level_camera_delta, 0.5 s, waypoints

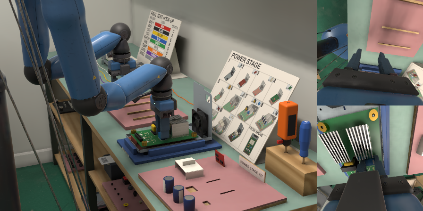R -4 639 1549, 0 100 0, 36 0 -93, 27. L -147 568 1782, 0 100 0, 93 0 36, 50. Base. Camera 704, -1 33 94, 100 3 0

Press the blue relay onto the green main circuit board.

R501500501500500500515 L500500500 B500500500
